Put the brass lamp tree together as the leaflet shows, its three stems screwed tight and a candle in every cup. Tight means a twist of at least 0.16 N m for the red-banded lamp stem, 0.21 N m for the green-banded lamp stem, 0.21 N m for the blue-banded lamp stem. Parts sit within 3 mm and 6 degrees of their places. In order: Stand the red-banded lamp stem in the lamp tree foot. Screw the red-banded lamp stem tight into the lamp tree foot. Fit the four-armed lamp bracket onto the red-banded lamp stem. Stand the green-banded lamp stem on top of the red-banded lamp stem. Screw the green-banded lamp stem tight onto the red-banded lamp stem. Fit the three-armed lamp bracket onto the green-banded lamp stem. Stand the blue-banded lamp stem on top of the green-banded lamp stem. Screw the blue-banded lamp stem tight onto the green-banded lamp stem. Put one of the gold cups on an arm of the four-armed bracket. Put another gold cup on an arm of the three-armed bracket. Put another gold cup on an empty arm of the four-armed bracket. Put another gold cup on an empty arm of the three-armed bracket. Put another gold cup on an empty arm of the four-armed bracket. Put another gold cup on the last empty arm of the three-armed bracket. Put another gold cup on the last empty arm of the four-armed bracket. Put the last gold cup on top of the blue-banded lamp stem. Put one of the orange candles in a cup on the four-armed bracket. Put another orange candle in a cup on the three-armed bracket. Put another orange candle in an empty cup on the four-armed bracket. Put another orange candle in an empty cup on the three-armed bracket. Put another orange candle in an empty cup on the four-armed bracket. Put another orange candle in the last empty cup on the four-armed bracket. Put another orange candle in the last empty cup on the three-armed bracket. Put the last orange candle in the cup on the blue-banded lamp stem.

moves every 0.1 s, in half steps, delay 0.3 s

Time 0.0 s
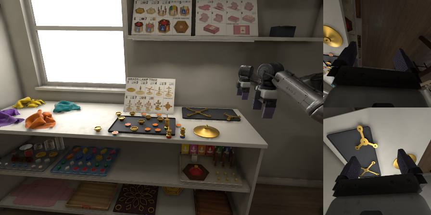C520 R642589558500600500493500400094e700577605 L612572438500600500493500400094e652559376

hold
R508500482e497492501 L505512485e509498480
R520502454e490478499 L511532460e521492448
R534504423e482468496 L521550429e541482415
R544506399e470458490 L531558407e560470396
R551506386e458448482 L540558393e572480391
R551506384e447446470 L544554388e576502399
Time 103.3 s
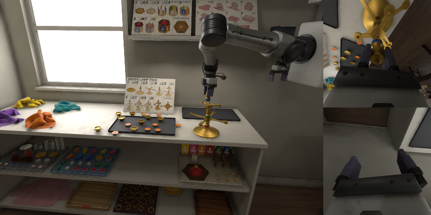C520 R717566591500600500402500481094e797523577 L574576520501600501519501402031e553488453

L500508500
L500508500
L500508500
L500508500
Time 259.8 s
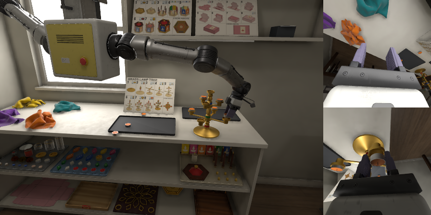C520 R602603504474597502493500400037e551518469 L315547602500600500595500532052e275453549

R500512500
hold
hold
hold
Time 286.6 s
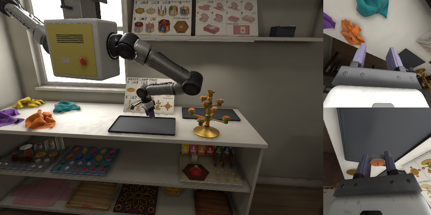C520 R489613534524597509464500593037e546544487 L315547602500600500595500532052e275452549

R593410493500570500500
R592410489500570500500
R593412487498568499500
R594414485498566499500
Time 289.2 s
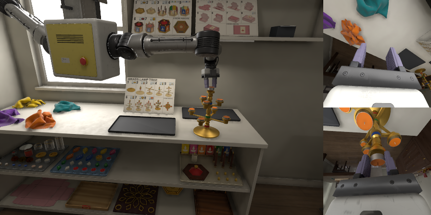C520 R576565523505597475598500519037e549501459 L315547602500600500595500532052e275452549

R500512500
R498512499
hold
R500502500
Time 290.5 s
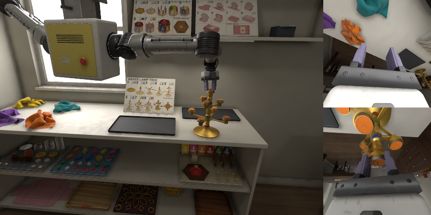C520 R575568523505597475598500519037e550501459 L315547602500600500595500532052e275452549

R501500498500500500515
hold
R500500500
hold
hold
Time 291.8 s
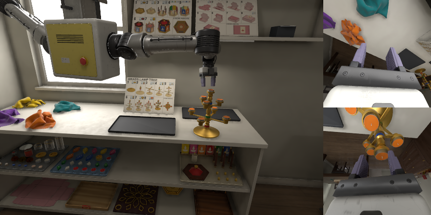C520 R569559525505598482597500524052e548498456 L315547602500600500595500532052e275452549

R439444520515490507500
R460464512
R482484504
hold
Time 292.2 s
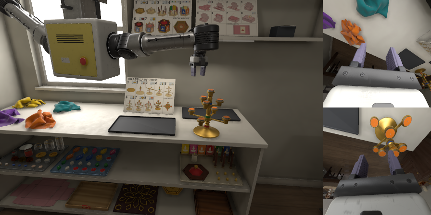C520 R553545531501600499594500535052e546494450 L315547602500600500595500532052e275452549

hold
hold
hold
hold
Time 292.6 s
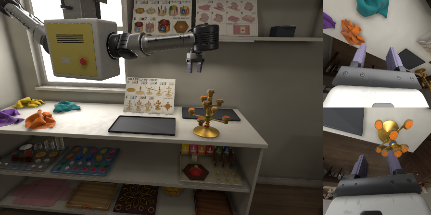C520 R551542531500600500593500536052e546495450 L315547602500600500595500532052e275452549

hold
hold
hold
hold
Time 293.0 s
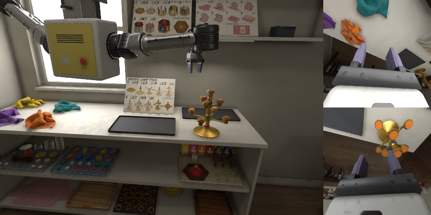C520 R551543531500600500593500535052e546495450 L315547602500600500595500532052e275452549

hold
hold
hold
hold
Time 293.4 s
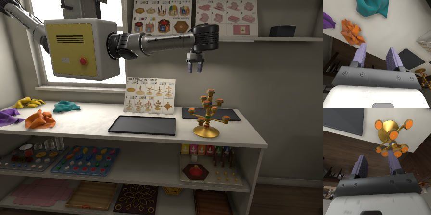C520 R551543531500600500593500535052e546495450 L315547602500600500595500532052e275452549

done
